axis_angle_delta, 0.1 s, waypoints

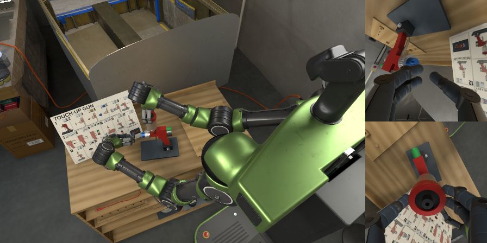R 604 225 1201, 0 1 -100, -76 65 1, 53, tips 0 -34 145, 12 35 147, -12 36 147. L 633 344 1075, 27 -80 -54, 86 46 -25, 11, tips 0 15 146, 12 -13 146, -12 -13 147. Base. Camera -84 457 2066, 52 -32 -79, -53 -85 -1

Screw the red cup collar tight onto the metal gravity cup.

right position: 0.2 -0.1 0.0; rotation: -0.03 -0.01 -1.00 17.0; gripper: 3.9; thumb: 0.0 1.1 -0.2; index: 0.0 -0.9 -0.1; middle: 0.0 -0.9 -0.1
left position: 0.0 0.0 0.0; gripper: 1.1; thumb: 0.0 0.0 0.0; index: 0.0 -0.1 0.0; middle: 0.0 0.0 0.0
base: 0.0 0.0 0.0
